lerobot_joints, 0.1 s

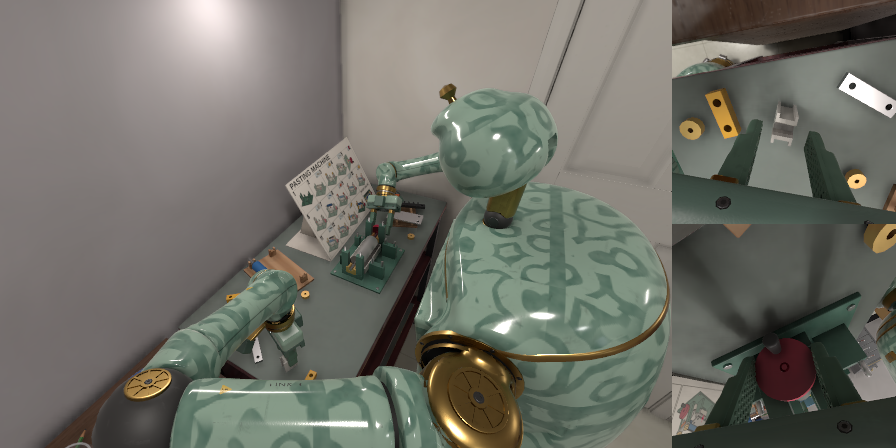R joints 67 77 -77 88 -76 92 67, 409 -369 841, -15 71 -69, -97 3 25, 50. L joints 114 36 -119 119 111 -79 168, 425 151 859, 0 0 -100, 91 -42 0, 41. Torso joints 259. Base. Camera 125 425 1514, 40 -69 -61, -88 -48 -3
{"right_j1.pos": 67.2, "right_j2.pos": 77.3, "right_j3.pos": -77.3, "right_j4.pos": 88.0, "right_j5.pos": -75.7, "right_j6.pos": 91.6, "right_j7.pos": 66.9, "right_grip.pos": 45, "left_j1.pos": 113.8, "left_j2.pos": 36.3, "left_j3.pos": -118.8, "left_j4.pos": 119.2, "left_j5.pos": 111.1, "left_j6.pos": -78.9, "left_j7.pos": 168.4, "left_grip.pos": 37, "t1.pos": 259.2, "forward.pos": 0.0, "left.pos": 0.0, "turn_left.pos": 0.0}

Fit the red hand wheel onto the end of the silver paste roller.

{"right_j1.pos": 67.1, "right_j2.pos": 77.4, "right_j3.pos": -77.2, "right_j4.pos": 88.9, "right_j5.pos": -75.4, "right_j6.pos": 91.0, "right_j7.pos": 67.7, "right_grip.pos": 34, "left_j1.pos": 111.1, "left_j2.pos": 35.5, "left_j3.pos": -119.5, "left_j4.pos": 117.7, "left_j5.pos": 108.6, "left_j6.pos": -77.5, "left_j7.pos": 168.5, "left_grip.pos": 37, "t1.pos": 259.1, "forward.pos": -0.1, "left.pos": -0.2, "turn_left.pos": -0.1}
